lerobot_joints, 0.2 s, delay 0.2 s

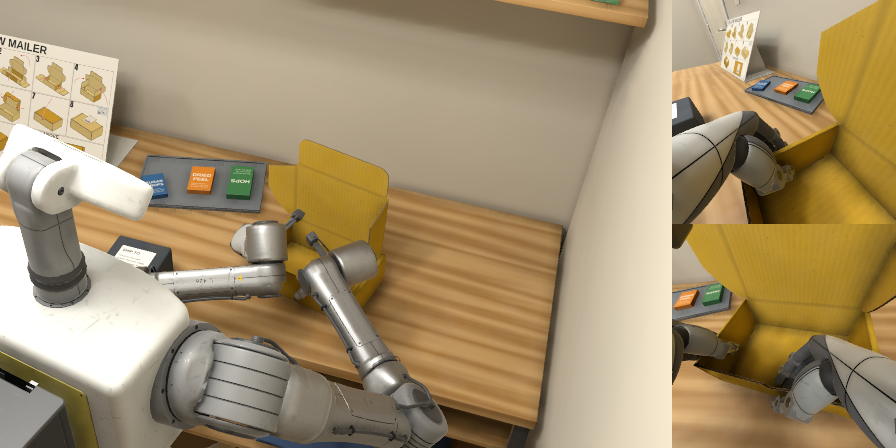R joints 35 31 -47 99 44 -64 75, 624 -45 831, -27 57 -78, 93 -4 -35, 16, tips 16 34 134, 25 67 136, 6 67 135, -11 66 130. L joints 37 9 -52 83 -8 -103 140, 677 71 840, 46 -15 -88, -21 -98 5, 4, tips 18 -43 132, 24 -64 134, 6 -63 133, -11 -61 130. Torso joints 767. Base. Camera -461 -587 2111, 68 30 -67, 45 -89 6
{"right_j1.pos": 34.6, "right_j2.pos": 30.6, "right_j3.pos": -46.9, "right_j4.pos": 98.9, "right_j5.pos": 43.9, "right_j6.pos": -64.2, "right_j7.pos": 75.0, "right_grip.pos": 16, "right_thumb_x.pos": 15.9, "right_thumb_y.pos": 34.3, "right_thumb_z.pos": 134.1, "right_index_x.pos": 24.9, "right_index_y.pos": 66.7, "right_index_z.pos": 135.5, "right_middle_x.pos": 6.5, "right_middle_y.pos": 67.1, "right_middle_z.pos": 135.4, "right_ring_x.pos": -10.6, "right_ring_y.pos": 65.7, "right_ring_z.pos": 129.8, "left_j1.pos": 37.3, "left_j2.pos": 9.2, "left_j3.pos": -51.9, "left_j4.pos": 82.6, "left_j5.pos": -7.8, "left_j6.pos": -103.5, "left_j7.pos": 140.3, "left_grip.pos": 4, "left_thumb_x.pos": 17.5, "left_thumb_y.pos": -43.4, "left_thumb_z.pos": 132.2, "left_index_x.pos": 24.2, "left_index_y.pos": -63.9, "left_index_z.pos": 133.7, "left_middle_x.pos": 5.9, "left_middle_y.pos": -62.7, "left_middle_z.pos": 133.1, "left_ring_x.pos": -10.8, "left_ring_y.pos": -60.7, "left_ring_z.pos": 130.1, "t1.pos": 767.2, "forward.pos": 0.0, "left.pos": 0.0, "turn_left.pos": 0.0}

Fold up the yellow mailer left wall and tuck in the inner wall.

{"right_j1.pos": 33.9, "right_j2.pos": 29.9, "right_j3.pos": -47.1, "right_j4.pos": 96.7, "right_j5.pos": 45.6, "right_j6.pos": -63.2, "right_j7.pos": 74.2, "right_grip.pos": 0, "right_thumb_x.pos": 17.2, "right_thumb_y.pos": 49.8, "right_thumb_z.pos": 129.8, "right_index_x.pos": 24.2, "right_index_y.pos": 58.4, "right_index_z.pos": 132.6, "right_middle_x.pos": 6.5, "right_middle_y.pos": 63.1, "right_middle_z.pos": 134.4, "right_ring_x.pos": -11.0, "right_ring_y.pos": 61.6, "right_ring_z.pos": 131.5, "left_j1.pos": 38.3, "left_j2.pos": 8.4, "left_j3.pos": -54.7, "left_j4.pos": 78.1, "left_j5.pos": -10.0, "left_j6.pos": -103.7, "left_j7.pos": 140.6, "left_grip.pos": 0, "left_thumb_x.pos": 19.6, "left_thumb_y.pos": -67.9, "left_thumb_z.pos": 120.9, "left_index_x.pos": 23.2, "left_index_y.pos": -51.9, "left_index_z.pos": 128.7, "left_middle_x.pos": 5.8, "left_middle_y.pos": -59.1, "left_middle_z.pos": 131.6, "left_ring_x.pos": -10.8, "left_ring_y.pos": -59.5, "left_ring_z.pos": 129.6, "t1.pos": 765.0, "forward.pos": -0.1, "left.pos": 0.0, "turn_left.pos": 0.0}
